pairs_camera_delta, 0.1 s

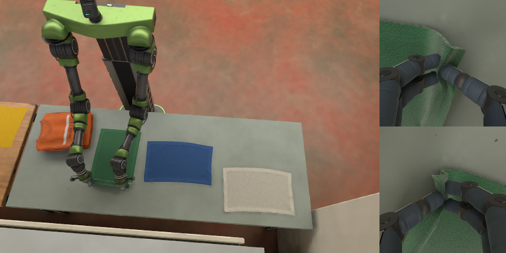R -653 354 1731, -2 43 90, -41 -82 39, 0, tips 0 -7 141, 12 10 144, -12 7 144. L -423 376 1725, -2 43 90, 0 90 -43, 0, tips 0 7 141, 12 -9 145, -12 -10 144. Base. Camera 2599, 2 -40 -91

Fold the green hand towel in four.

R: position x=+3 y=-32 z=-15 rotation rx=-2.5 ry=-0.3 rz=+0.1 thumb thumb_x=+0 thumb_y=+16 thumb_z=-9 index index_x=+0 index_y=-15 index_z=-7 middle middle_x=+0 middle_y=-12 middle_z=-6 | L: position x=+3 y=-31 z=-14 rotation rx=-2.6 ry=-0.2 rz=+0.0 thumb thumb_x=+0 thumb_y=-15 thumb_z=-8 index index_x=+0 index_y=+15 index_z=-6 middle middle_x=+0 middle_y=+15 middle_z=-7 | base forward=+0 left=+0 turn_left=+0.0
